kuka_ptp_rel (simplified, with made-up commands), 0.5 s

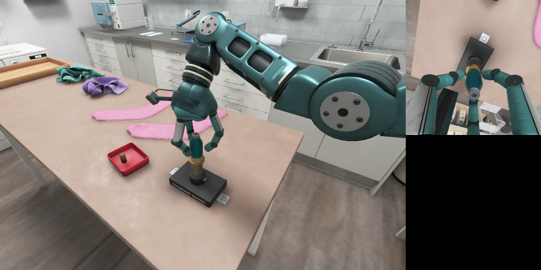R joints 16 61 47 42 -108 98, 645 -84 153, -1 0 -100, -16 -99 0, 41, tips 0 -29 152, 24 14 152, -25 14 152. Torso joints 845. Base. Camera 436 227 460, 42 -69 -60, -86 -51 -2

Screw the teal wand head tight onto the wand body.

PTP_REL {A1 -0.63, A2 9.79, A3 -21.96, A4 -4.11, A5 -2.06, A6 -22.94}
